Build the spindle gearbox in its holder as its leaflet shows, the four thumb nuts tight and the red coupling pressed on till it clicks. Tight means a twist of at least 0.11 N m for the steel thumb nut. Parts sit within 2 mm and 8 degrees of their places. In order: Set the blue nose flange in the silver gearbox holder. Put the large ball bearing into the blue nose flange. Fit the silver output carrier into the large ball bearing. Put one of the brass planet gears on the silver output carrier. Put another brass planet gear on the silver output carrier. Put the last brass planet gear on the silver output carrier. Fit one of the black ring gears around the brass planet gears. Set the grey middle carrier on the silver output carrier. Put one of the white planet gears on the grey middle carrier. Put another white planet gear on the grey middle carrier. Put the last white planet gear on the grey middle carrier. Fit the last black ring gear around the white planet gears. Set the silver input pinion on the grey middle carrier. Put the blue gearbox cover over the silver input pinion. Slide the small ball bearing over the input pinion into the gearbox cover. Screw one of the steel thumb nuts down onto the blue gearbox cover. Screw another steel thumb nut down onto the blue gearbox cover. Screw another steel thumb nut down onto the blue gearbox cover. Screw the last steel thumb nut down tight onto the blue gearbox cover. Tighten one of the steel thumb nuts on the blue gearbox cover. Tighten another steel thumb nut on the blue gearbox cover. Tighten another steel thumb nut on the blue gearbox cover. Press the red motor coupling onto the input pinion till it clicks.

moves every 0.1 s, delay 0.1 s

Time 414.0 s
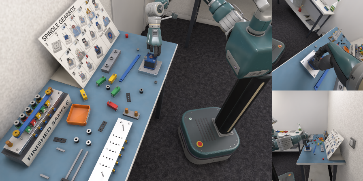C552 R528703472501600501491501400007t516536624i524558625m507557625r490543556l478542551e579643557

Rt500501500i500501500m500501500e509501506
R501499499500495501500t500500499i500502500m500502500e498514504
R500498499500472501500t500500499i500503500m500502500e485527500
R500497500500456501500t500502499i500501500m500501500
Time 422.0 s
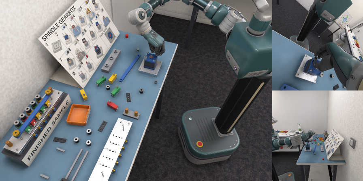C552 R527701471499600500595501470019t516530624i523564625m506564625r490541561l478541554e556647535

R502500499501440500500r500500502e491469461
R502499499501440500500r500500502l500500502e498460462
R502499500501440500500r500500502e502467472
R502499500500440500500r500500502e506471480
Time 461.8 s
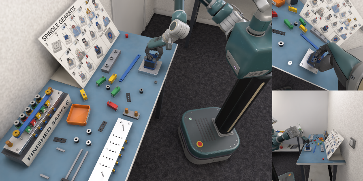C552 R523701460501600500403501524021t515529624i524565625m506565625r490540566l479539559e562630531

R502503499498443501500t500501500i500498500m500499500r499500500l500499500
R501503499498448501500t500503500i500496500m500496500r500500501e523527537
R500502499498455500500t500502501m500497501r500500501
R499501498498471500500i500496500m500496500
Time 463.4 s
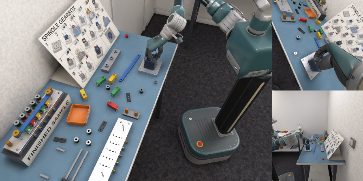C552 R524703460501600499401501487008t514536624i524558625m506558624r490540559l479540553e568642547

R499500500502560500500e472479446
R499500501502560500500t503510497m500498499l500501499
R499500501503561500500t503511497r499501499e480485446
R499500501502561500500e487483449
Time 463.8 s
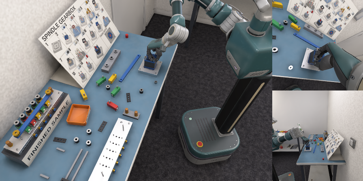C552 R524703460500600498423501564008t514534624i524557625m506556624r491541557l478541552e557634527

R499500501502561500500e492482453
R499499501502560499500i499498499r500501499e496484459
R499499501501561499500
R499499501501561500500e494504480
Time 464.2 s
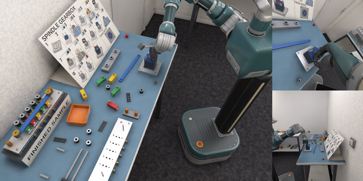C552 R523703459500600500494500600008t513534624i523557624m506557624r490542556l478541551e553628508

R499500501501561500500t505511497r500501499
R499499501501560499500
R500500500500560499500
R500500501500560500500
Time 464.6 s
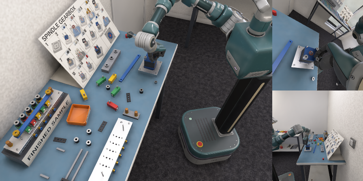C552 R523703460500600500569500572007t514536624i523558625m506558625r490543556l478541551e550631503

R500499501500560500500
R500499501500561500500
R500499501500561499500e509508539
R501499501500561499500t503508497i499494498m500495498e513512548
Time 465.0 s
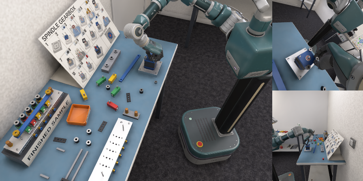C552 R523703460499600501600501499007t515537624i523559625m506559625r490543556l478541551e551634512

R501499501500560500500e517514552
R501498500500560500500e523512553
R501498500500560500500e528508550
R501498500499560500500e532506547
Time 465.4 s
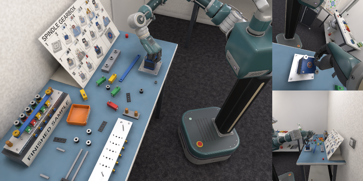C552 R523703460500600501567501426007t516537624i524560625m506559625r490543556l478541551e557638531

R501498499499558500500e533505542
R501499499499556501500
R501499498500553501500t501507498
R501498498500541500500t500504499i499496499m500498499
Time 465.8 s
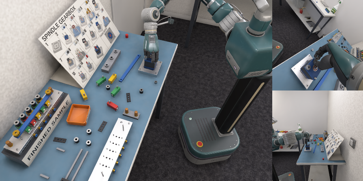C552 R523703461500600501496501400007t517537624i524560625m506558625r490543556l478541551e569639546

R501498498499522500500t500501500i500499500m500501500
R500498499499498500500t500500499i500501500m500502500
R500498500500474501500t500500499i500502500m500502500
R500497500500457501500t500502499i500500499m500500501
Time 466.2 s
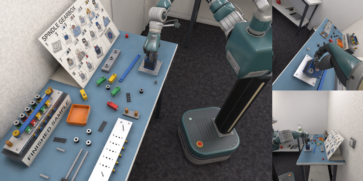C552 R523703461500600500475500403010t517535624i524560625m507559625r490543556l478541551e575633548

R500496499500447500500t500501500i500500499m500501500
R501495499499442500500t500497500i500503500m500504500
R501495499499440500500
R501497499499440500500i499502500e467506458
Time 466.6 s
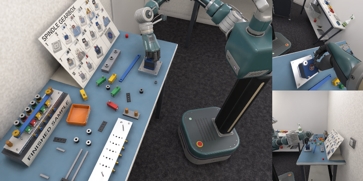C552 R523702461500600500546500411014t517534624i524564625m507562625r490543556l478541551e564642542

R501498499500439500500t500498500r500500501l500500501
R501499498500439500500t499498500i500499500r500498504
R501500499500440500500t499498501m500501500r500499503l501498505
R501500499501440501500t499498501i500499500r500498507l500499504e483498458
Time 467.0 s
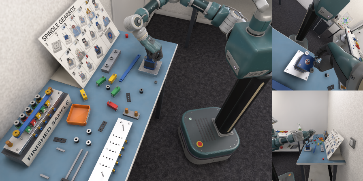C552 R523701460500600499597500474018t516531623i523565625m507564625r490541558l478541552e552644526

R502500499501440501500r500499505l500499502e491485460
R502499499501440501500l500500502e498474462
R502500500501441500500r500500501e504468467
R502500500501441500500r500500502e507471476
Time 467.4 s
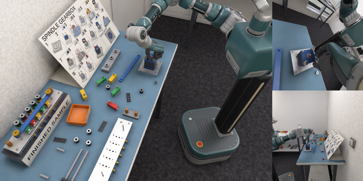C552 R523701460500600499585501553020t516529624i523564625m507565625r490540564l478540556e548639511

R502500500500440500500l500500502e510472485
R502500500500440501500i500501500
R502499500500440501500r500500501e510485508
R502500500500441500500
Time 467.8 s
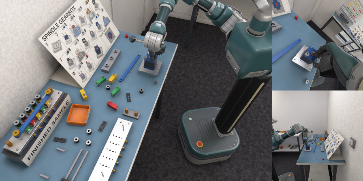C552 R523701460500600500519500598021t516529624i523565625m507565625r490540565l478540559e552628504

R502500499500441500500
R502500499499441500500t499500500l501499501e513496533
R503500499499440500500
R503500500499440500500
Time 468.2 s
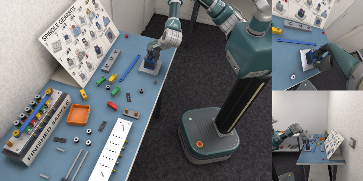C552 R523701460500600500441501581021t515529625i523565625m506564625r490540566l479539559e556626514

R502500499499440500500m500501501
R502500499498441500500t500502500i500497500m500498501
R502501499498441500500t500505499i500499500m500499500r500500499
R502503499498442501500t501509498i500497499m500496498r500500497l500500498
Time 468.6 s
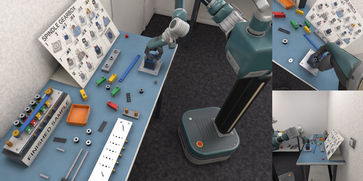C552 R524701460501600500401501512019t515530624i523564625m506564626r490540566l479539560e563631534

R501503499498446501500t500504500i500496500m500494500r499500500l500501500e525529542
R501503499498451501500t500502501m500496501r500500501l500500501
R500501499498464501500t500496501i500502501m500496501l500500501
R500501499498481500500t500502499i500500499m500500499
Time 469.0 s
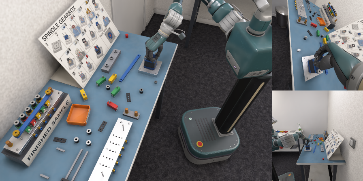C552 R524702460500600501418500443011t515534625i523561625m506559626r490540566l479539560e572642551

Rt500506498i500498499m500498498r500500498l500500498
Rt500507498i500496499r500500497l501500497
Rt500503499i500499500m500500499r500500497
Rt501505499i500498500m500499500r500500497l501501497
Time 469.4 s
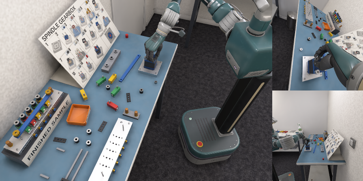C552 R523703461500600500423500436009t515535624i524560625m506558624r490540564l479539557e574644553

Rt501506498r500500497
R501500499500503500500t501507498m500498499r500500497l500500498
R501500499501518500500i499497499m500497499r500500497l500500498e494502496
R501501499502535499500t501508498l500500498e485500487
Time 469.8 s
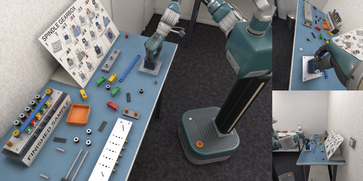C552 R523703461500600499421500438009t515535624i524560625m506558624r490540560l479540555e574644553

R501501499502548499500t501506498r500501498l500501498
R501501499502555500500t501507498l500501498
R500500500502559500500t502509498i499497499r500501498e470476453
R499500500502560500500m499497499r499501499l500501499
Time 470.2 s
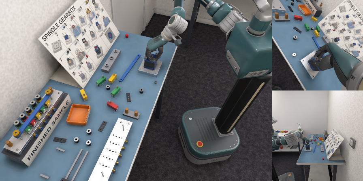C552 R524703460501600500400501499008t515536624i523560625m507557624r491541558l479541552e566641544

R499500500502561500500t502510497i499496499m499496499r499501499
R499500500502561501500t502511496m500497499r499501499e477488447
R499500501502561500500t503512496m500498499r500502499e485483448
R499500501502561500500m500499499e491481452
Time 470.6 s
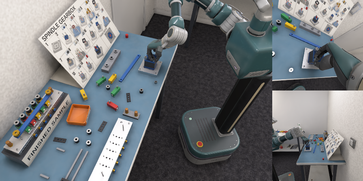C552 R524703459500600499431501573008t513534624i523558625m506555624r490542556l478542551e555634523

R499499501502561500500i500498499e495482456
R499499501502561500500e496490464
R498499501501561500500
R499500501501560499500
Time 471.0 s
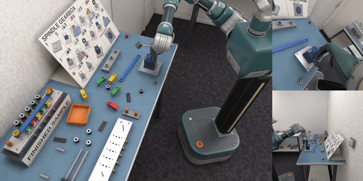C552 R524703459499600499507501600008t513535624i523558624m506557624r490543556l478542551e553628506

R499500501501560499500e493511495
R499500502501560499500
R499499501501561500500
R500499502501561500500t505510497i499496499m500496498
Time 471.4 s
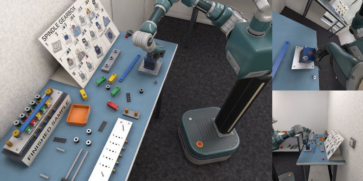C552 R523703459500600500577500564007t513536624i523559625m506558624r490543556l478542551e550631504

R500499502500561500500
R500499502500560500500
R501499501500560500500e510514546
R501499501500560499500
